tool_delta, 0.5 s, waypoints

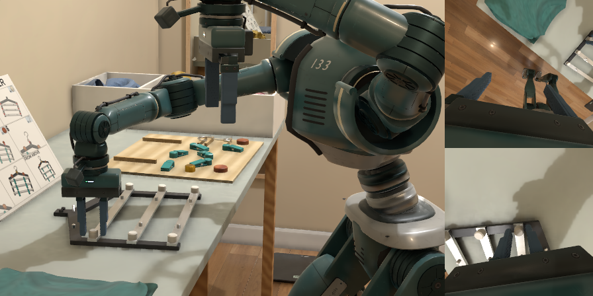R -249 523 1379, 0 100 0, -100 0 -3, 29. L 0 210 1069, 0 100 0, -20 0 98, 110. Base. Camera 556, 0 25 97, 100 -2 0

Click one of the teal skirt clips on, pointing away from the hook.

R490496470500500502503 L500500500 B500500500
